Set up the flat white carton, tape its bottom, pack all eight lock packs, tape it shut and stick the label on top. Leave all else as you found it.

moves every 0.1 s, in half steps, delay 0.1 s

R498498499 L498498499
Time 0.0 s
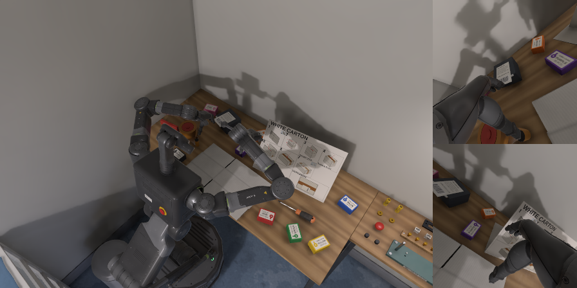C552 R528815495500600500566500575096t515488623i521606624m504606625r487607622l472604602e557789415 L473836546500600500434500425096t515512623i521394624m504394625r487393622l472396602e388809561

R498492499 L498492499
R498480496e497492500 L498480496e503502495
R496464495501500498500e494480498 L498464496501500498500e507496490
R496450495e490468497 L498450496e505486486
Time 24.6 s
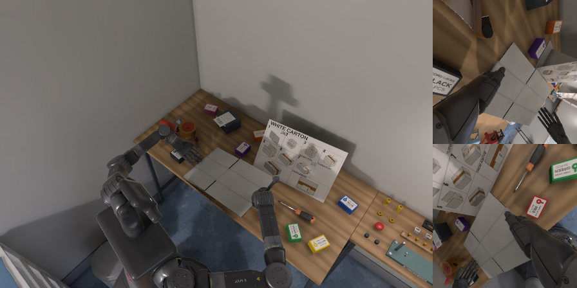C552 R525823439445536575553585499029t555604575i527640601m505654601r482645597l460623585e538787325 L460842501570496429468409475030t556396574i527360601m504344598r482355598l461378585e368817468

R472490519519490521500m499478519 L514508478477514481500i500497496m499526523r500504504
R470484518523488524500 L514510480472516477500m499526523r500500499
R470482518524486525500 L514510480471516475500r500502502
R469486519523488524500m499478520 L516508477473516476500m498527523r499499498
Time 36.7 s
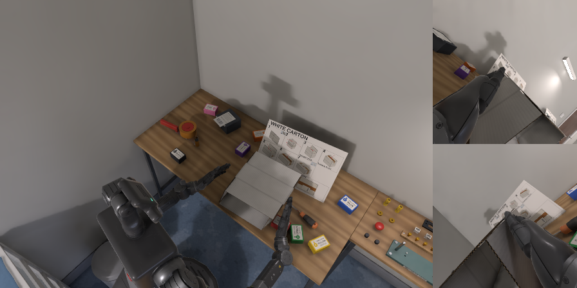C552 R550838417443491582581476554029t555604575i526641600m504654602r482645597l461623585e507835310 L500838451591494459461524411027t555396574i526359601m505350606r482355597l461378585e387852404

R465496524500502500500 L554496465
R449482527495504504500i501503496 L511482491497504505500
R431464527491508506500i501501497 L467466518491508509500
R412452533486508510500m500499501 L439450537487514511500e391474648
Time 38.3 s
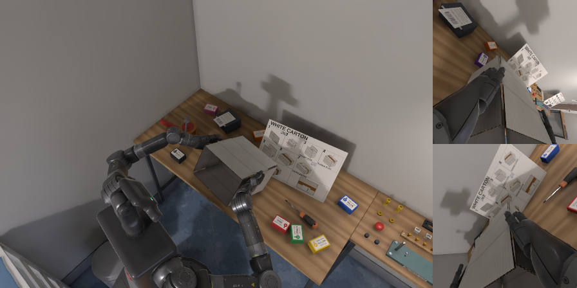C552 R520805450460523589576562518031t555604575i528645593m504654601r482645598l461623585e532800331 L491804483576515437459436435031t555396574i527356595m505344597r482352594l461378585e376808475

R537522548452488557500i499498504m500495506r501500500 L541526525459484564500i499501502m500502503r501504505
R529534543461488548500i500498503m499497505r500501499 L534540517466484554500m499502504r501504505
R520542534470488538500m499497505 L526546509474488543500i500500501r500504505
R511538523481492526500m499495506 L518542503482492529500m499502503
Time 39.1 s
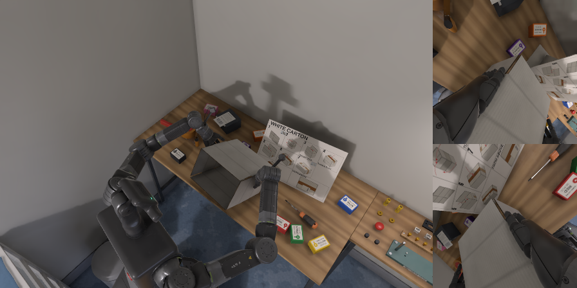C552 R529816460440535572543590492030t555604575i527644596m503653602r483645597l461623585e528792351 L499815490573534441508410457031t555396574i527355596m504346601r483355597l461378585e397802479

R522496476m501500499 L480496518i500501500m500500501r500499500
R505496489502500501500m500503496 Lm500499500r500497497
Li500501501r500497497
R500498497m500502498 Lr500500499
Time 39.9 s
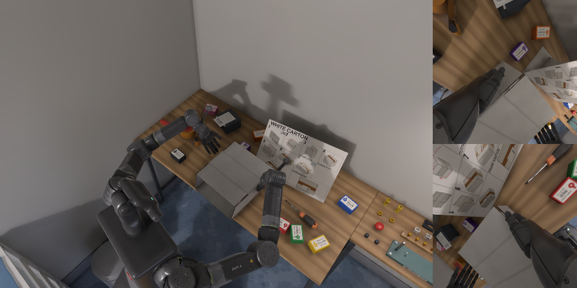C552 R533816456440533572542591493030t555604575i527643597m504653602r483645597l461623585e530792348 L495816494573533440507409459030t555396574i527356597m504347602r483360604l461378585e394802479

R489518470518498486500 L479518478516500482500
R476538444534498473500e515562393 L460536459527502465500
R465550426547496462500 L445548443538502454500r500501500e353526468
R458552421555496458500 L441550438544504448500r500497496e347512459
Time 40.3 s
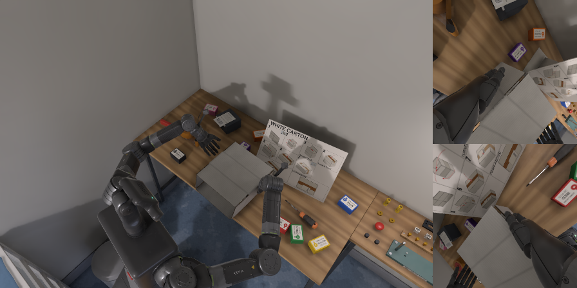C552 R531820452442531575549587502030t555604575i527643597m504653602r483645597l461623585e531798338 L492819491576530442498413451030t555396574i527356597m504347602r483358601l461378585e384805477

R458552428555496454500 L444552438548502446500e362504453
R458552438555498451500 L452552443550500444500
R459550451554500448500 L460550449552498444500
R456548461556502446500 L465546456554498445500r499497496
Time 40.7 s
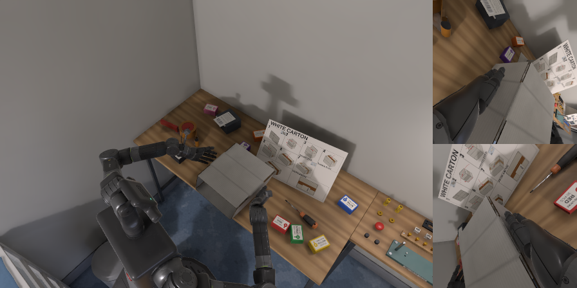C552 R524829439448520583572562531030t555604575i527643597m504653602r483645597l461623585e527813313 L482829480584520449471438427030t555396574i527356597m504347602r483358601l460378585e358808469

R460544474553504447500 L472544460554496448500
R464542484552504448500 L481544469551494450500r500501500
R470542493548506453500 L490542473545494454500r500497496
R473542503541508460500 L499538477542494459500
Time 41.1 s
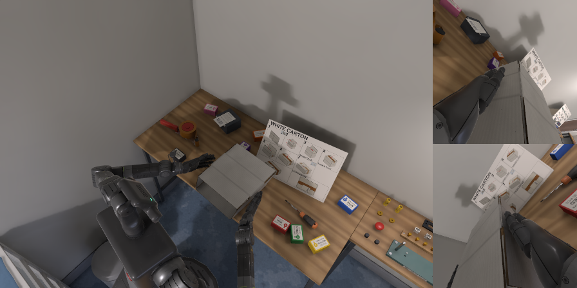C552 R516837433453507588587519545030t555604575i527643597m504653602r483645597l461623585e508833302 L476837472589507455457481412030t555396574i527356597m504347602r483359602l460378585e348820453

R475536511534508470500 L509532477533494467500
R476524520524508480500 L517522476522492476500
R475514524515508489500 L523512475512492487500
R476506527506510495500 L527504473505492493500
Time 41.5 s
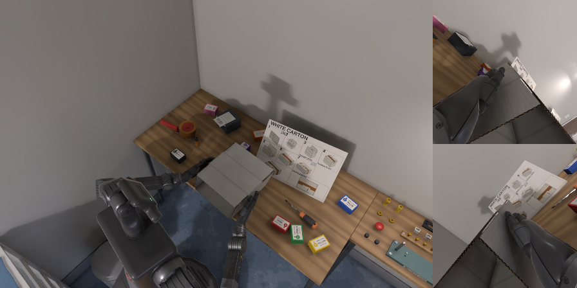C552 R510843435458495591590487541030t555604575i527643597m504653602r483645597l461623585e485847309 L478843467591495460461513409030t555396574i527356597m504347602r483358601l461378585e354832442

R478500524t501500500i500499501 L526500477500494497500
Rt500501500 L520498482m501500499r499500499
R491500509i499498503r500499501 Lm501501501r499504503
R494500508500496503500i499498503m500496505 Lt501500500i500502502m501502502r499501500
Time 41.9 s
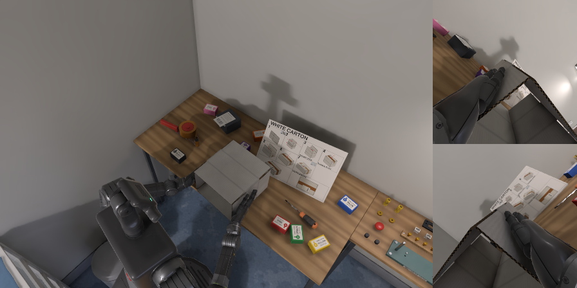C552 R508844438463494593592485536032t556604574i528646593m504656598r483647595l461623585e478849312 L481844465593494465466515407031t555396574i527355595m504345600r483354596l460377585e356837436

R494500508500496503500t501499501i499497504r499498503l499500500 Lm500502503r499504503
Rt500499501i498496506m500495506r499496504 Lt499500501i500502503m500503503r499501500l499501501
R495496507498496503500i498495506m500494507r499496505 L509494491499506502500t499500501m501503504r499504503
R497466510489494512500i498494507m500493508r500496505l500499501 L511464495489506512500i500503503m501503504r499502500
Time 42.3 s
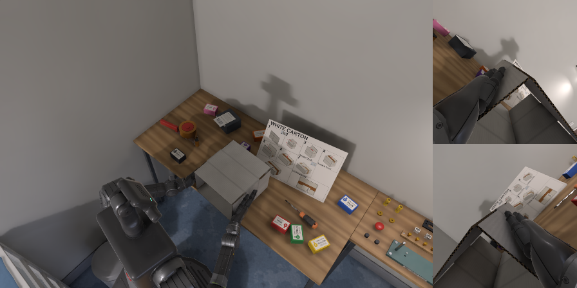C552 R508843438464494593592485535032t555604574i528646593m505656598r482647595l460624584e477849313 L481843465594494465467515407031t556396574i527355595m504345600r483354596l460377585e357837436

R500428514479494522500t499500501r500496505 L514426500478506521500i500503503m501504504r499504502l500501502
R502396518470494532500t501499501m500493508r500497503 L518394503468506531500t500501501m501503504r499502499
R503390520462494539500t501500500r500498502 L520390502462508536500t501501501i500503503m501504504r499499497e524500522
R507390525455494546500i499495506m501493508r501497503e622446553 L524388507454508543500t500500501m501504505r499500500e537474586
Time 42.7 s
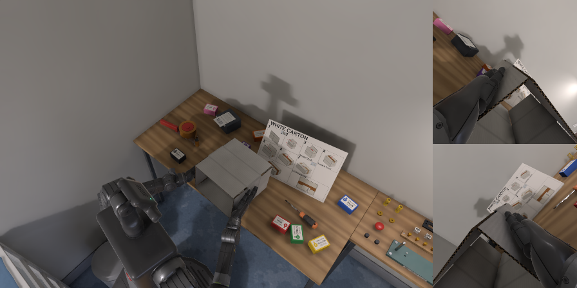C552 R509833440465500594594500535031t555604575i526645595m504655600r482646596l460623585e484847312 L482833466594500466466500406031t556396574i527356596m504345600r482355595l460377585e356838433

R511394533450492553500r501496504e629428585 L530392519447506550500i500504504m501505505r500501501l501503503e554440644
R515404540444492558500m501492508e622412612 L535404527442504557500m501505506r501499501e580420663
R519420546441492561500i500496505m501492508r501496505e602400625 L537422531441506559500t501501500m501505506r501501503l501502502
R519442546441490561500i500496504r501495505e591384620 L539444531438506559500t500500501i500504505m501506506l500501501
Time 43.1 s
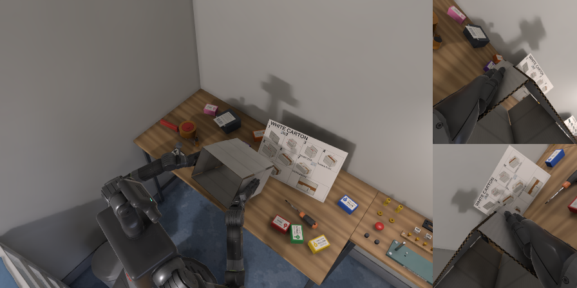C552 R514813445462520590585547525030t556604574i526644597m504654601r482645596l460623585e509832332 L486813472590520462475453415031t556396574i527356595m505345600r482353594l460377585e371827459

R521466547443490562500e588368597 L541468532438506559500
R525488545444492561500i499495505m501492508e566374587 L542490527439508557500m500506506
R524508542449494557500i499495505r501495506e530400585 L540512524444508551500t499500500e607442542
R516522536458494549500m501492509r501496504e500432579 L535524520451506541500m500506507e587456523
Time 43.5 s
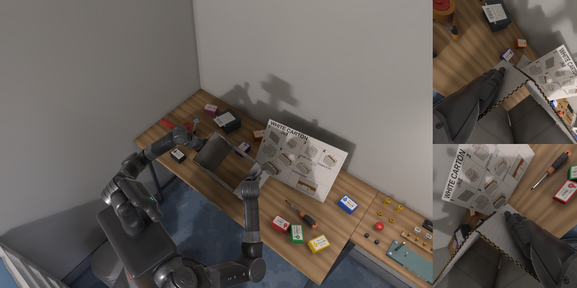C552 R520809453450536579559580500030t556604574i527643597m504654601r482645597l460623585e521809349 L493809480579536451500419441031t556396575i527356596m505346600r482354595l460377585e393813474

R508528530469494539500m501492509r501496505e489452563 L527530514461504531500i499504505r500502503l500502502
R499528522480496528500r501496505 L519530504473504520500t499499500
R495524514492498519500r501495505 L513526495483504510500i499505506m500507508r501503504
R502512497501496513500i499496504r501496504 L500516500487504501500i500504505
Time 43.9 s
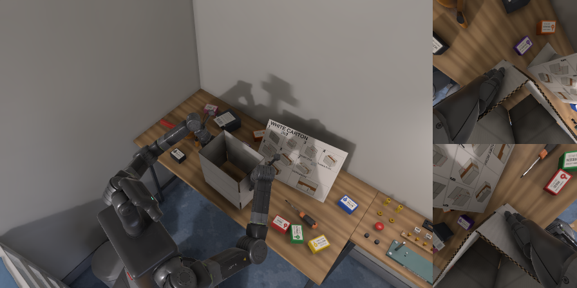C552 R524815457442541570542589483030t556604574i527643597m505654602r482645598l460623585e520803357 L496815484571541442517411458031t555396574i527356596m505346601r482354596l460377585e401809475

R523500472508496513500r501496504 L475502521486504492500t500500501
R532492459511496513500r501496504 L462496532488502489500t501501500i500503503m500507507l500501502
R526494467i499500500r500501500 L469494527l500499499
Ri500503497m499504496r499504497 Li500498497m500497497r500499499
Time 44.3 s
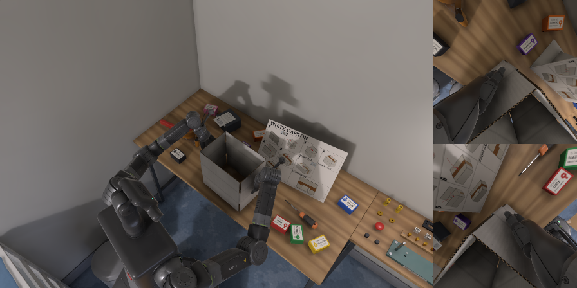C552 R528817453438535570536592485024t556604574i526639601m505646610r483640602l460623585e522804353 L492817489570535438515408464026t557397574i527360601m505353608r483356599l460378587e398809475

Ri501504496m499507493r499504496 L497496500498500499500t498499500i500497497m500494494
Rm499506493 Lt499499500
R499496494m500503496r500500499 L498494496498500499500t498499500i500499499r500500499
R493488490503500502500r500499500 L485468497493502493500t501500500i500500499m500499499
